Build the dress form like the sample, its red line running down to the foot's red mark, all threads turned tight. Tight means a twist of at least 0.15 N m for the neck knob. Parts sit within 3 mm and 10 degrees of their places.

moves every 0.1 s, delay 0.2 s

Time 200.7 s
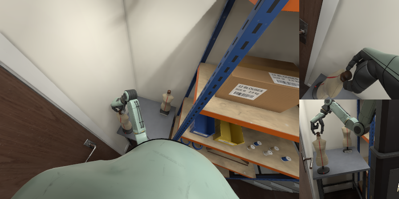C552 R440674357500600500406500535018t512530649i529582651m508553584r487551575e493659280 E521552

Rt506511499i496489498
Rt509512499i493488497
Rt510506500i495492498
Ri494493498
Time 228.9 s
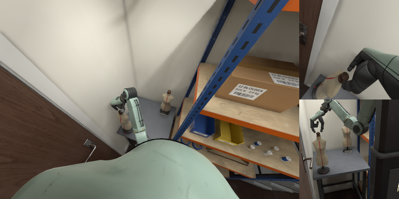C552 R440669357500600500406500535020t519529649i520583651m508552589r487549580e493658282 E521552

hold
Rt500496501i500505501m499500504
Rt500486502i500517502m499504522
Rt500474502i506526502m498528549
Rt501470499i507528499m497554553
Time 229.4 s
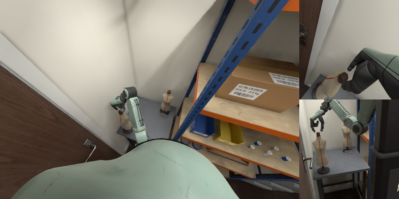C552 R441668357500600500406500535024t519526649i520587651m508552592r487549580e493657282 E521552

Rt500473497i508521497m500560534
Rt500483497i506515497m503540511
Rm503520500
Rm502512500
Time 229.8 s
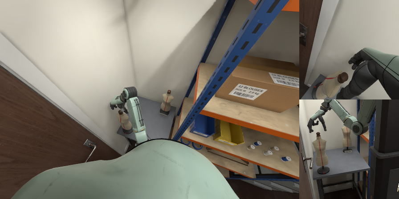C552 R441668357500600500406500535103t520492649i528619651m506609650r487549580e493657282 E521552

Rt500502500i500497500m500498500
Rt500505501i500493500
R500501500t500508501i500494500m500495500
R500502500t500507501i500494500m500496500
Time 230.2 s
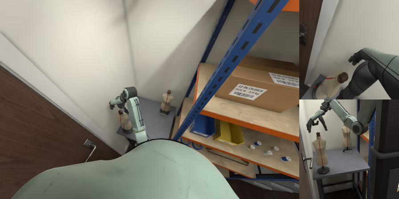C552 R441668357500600500406500535112t520489648i531622650m508619650r487549580e493657282 E521552

R500503500t500506500i500494500m500495500
R500504500t500504500i500494500m500495500
R500505500t500504500i500494500m500495500
R500506500t500505500i500494500m500495500
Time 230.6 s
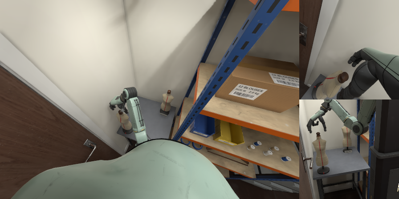C552 R441669357500600500406500535096t520498649i530613650m508613650r487549580e493658282 E521552

R500506500i500494500m500495500
R500506500t500504500i500494500m500495500
R500506500t500504500i500494500m500495500
R500505499t500504500i500494500m500495500
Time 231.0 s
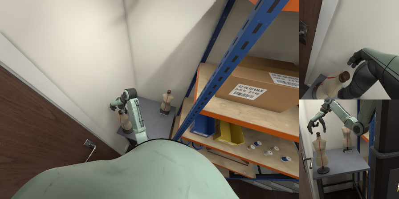C552 R440672357500600500406500535084t520503649i530606650m508607650r487549580e493658281 E521552

R500504499t500504500i500494500m500495500
Rt500504500i500494500m500495500
R500501500t500504500i500495500m500495500
Rt500504500i500495500m500495500
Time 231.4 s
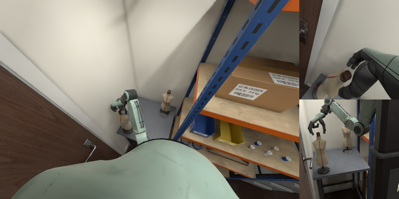C552 R440674357500600500406500535073t520508649i530598650m508601650r487549580e493659280 E521552

Rt500504500i500495500m500495500
Rt500504500i500496500m500495500
Rt500505500i500496500m500495500
Rt500505500i500496500m500495500
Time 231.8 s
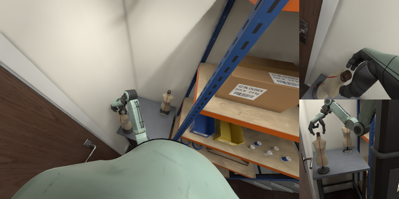C552 R440674357500600500406500535061t520512649i530592650m508594650r487549580e493659280 E521552

Rt500505500i500496500m500495500
Rt500505500i500496500m500495500
Rt500505500i500496500m500495500
Rt500505500i500496500m500495500
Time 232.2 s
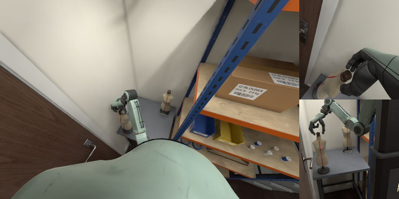C552 R440674357500600500406500535050t520518649i530587650m508588650r487549580e493659280 E521552

Rt500505500i500496500m500495500
Rt499505500i500496500m500495500
Rt499505500i500496500m500495500
Rt500505500i500496500m500495500
